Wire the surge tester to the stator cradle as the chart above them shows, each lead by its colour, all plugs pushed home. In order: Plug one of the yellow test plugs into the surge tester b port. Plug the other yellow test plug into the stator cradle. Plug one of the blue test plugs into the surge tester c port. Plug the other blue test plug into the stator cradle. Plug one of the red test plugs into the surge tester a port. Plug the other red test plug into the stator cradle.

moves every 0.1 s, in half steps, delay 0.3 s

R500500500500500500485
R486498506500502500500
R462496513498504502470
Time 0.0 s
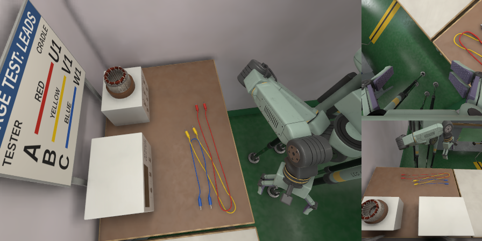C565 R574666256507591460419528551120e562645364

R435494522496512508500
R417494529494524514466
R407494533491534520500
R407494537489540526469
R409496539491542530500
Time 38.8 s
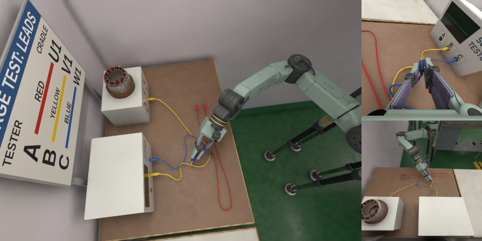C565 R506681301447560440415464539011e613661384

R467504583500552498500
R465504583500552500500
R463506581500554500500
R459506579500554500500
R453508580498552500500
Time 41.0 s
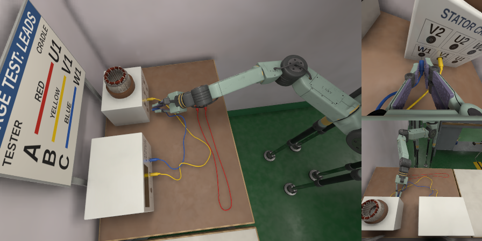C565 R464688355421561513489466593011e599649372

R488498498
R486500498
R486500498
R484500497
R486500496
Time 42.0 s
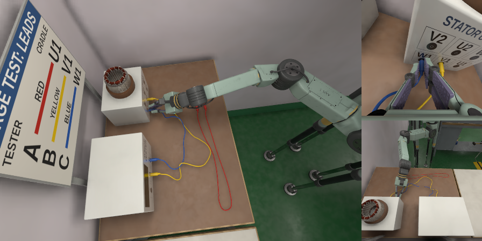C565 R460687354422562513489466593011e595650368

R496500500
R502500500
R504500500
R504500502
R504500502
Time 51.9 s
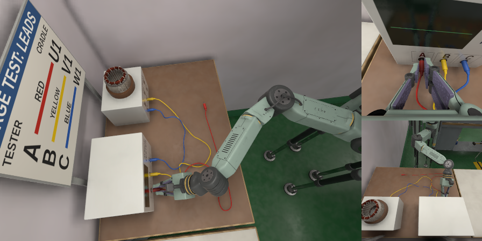C565 R471687266424564496488491599012e577647337

hold
hold
R496500502
R500500502
R502500502
hold
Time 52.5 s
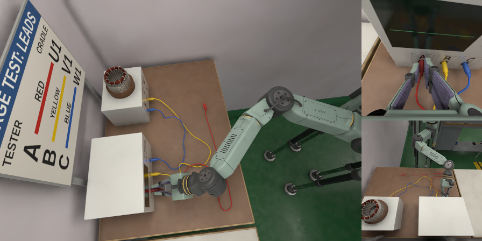C565 R469687266424564496488491599012e577647335

R502500502
hold
hold
R502500502500500500510
hold
hold
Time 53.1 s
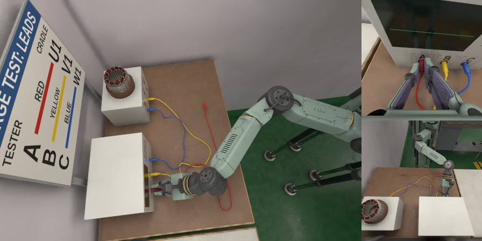C565 R470687266423563496488491599012e577647336

hold
hold
hold
R522484509500500500503
R543468521502502500506
R560458550502508500500e532460555
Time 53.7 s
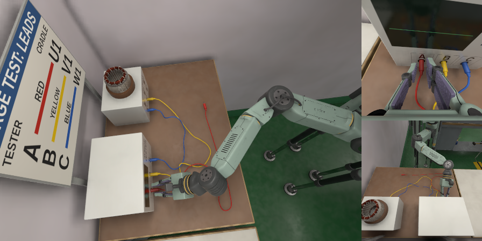C565 R470687266423563496488491599022e577647337

R570460574502516498504e542452563
R563472586506530498500
R551482588510544498503
R543490586510552496500
R541492585510556496503
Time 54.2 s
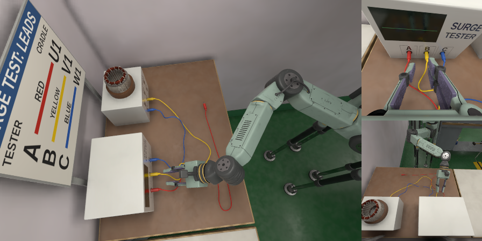C565 R483679279423563504497490599030e584640348

R539496585510556496500
R539498585510556494503
R537502587510558492500
R537504585510558492500
R535506583510556492500
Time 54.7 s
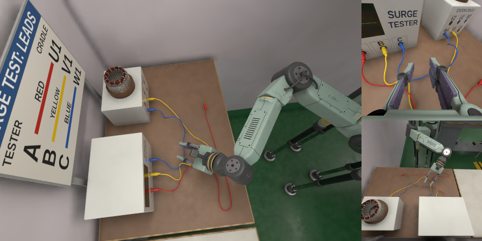C565 R495676302436563544542481589037e587632349

R537510585508556490500
R537514583506556490500
R535516583506556490500e490508486
R535520585504554490500e494500488
R537524587504548490500e498498496
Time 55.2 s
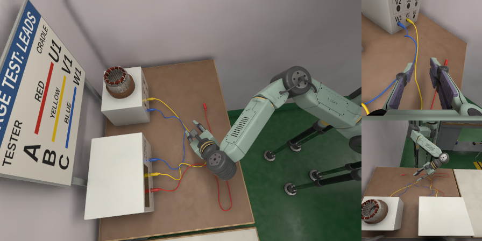C565 R505678326472561574579470554039e585632345

R535530583502534494500e510488510
R529534575502520496500e517492525
R522530551
R515528533
R506514512
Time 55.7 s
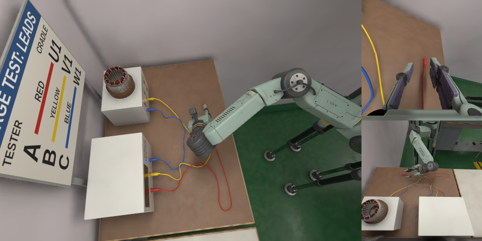C565 R514685348509559580591463518039e585632344

R502504504
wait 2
R502508504498500500488
R506516508498498500484
R508522512
R508522514500498502484
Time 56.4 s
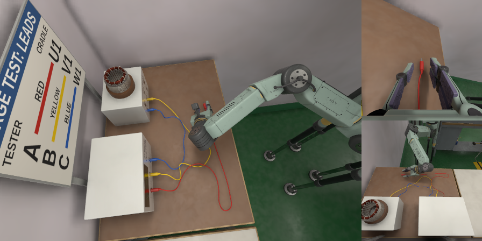C565 R517689355511559580591462516039e587633349

R506520512
R504516510
R502512508
R502508504
R502506502
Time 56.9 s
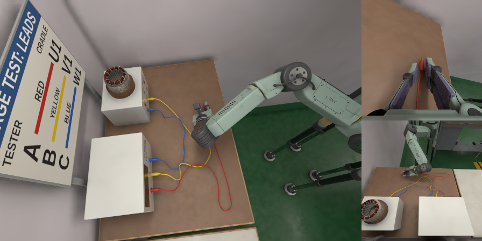C565 R518695357509560580591463518018e588634353

R502506502500500498500
hold
hold
R502506502500500498482
hold
hold
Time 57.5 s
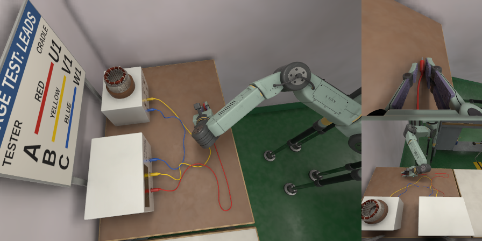C565 R519696358509559580591463518018e588634353

hold
hold
hold
hold
hold
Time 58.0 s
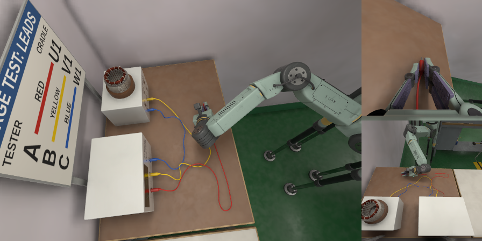C565 R519696358509559580591462518012e588635353

R496480504
R490456512498496500500
R477440525498482502500
R463442537500466502500
R453458542500452502500
R449474542500442502500e552492560
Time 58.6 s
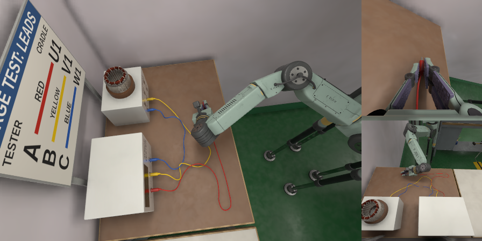C565 R518692359508560580591462519011e589632353

R449486542500438502500e555526580
R446492544500438502500e557548586
R443496542500438502500e556540572
R441500540500438502500
R441506534498438504500
